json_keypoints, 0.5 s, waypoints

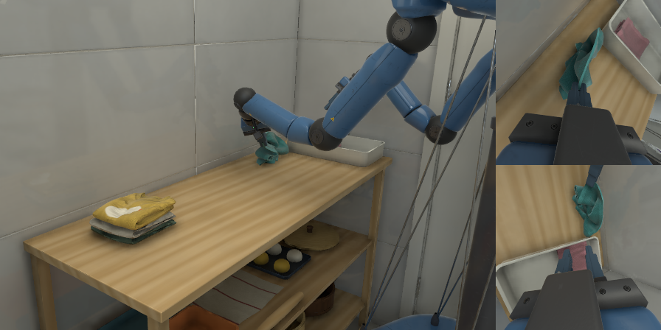R 580 26 194, 41 48 -78, 73 35 59, 28. L 650 270 86, 32 -53 -78, -61 -75 26, 3. Base. Camera -744 1120 526, 83 -47 -31, -49 -87 2
{"right": {"points": [530.7, -31.3, 287.7, 562.2, 17.4, 180.0, 597.1, 34.2, 208.5]}, "left": {"points": [611.0, 334.3, 180.0, 643.1, 261.9, 89.2, 656.9, 279.0, 83.3]}, "base": [0.0, 0.0, 0.000]}

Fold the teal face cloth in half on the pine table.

{"right": {"points": [530.7, -31.2, 287.7, 562.2, 17.5, 179.9, 597.2, 34.2, 208.4]}, "left": {"points": [596.4, 324.2, 219.1, 634.3, 264.5, 121.6, 648.0, 279.4, 119.9]}}
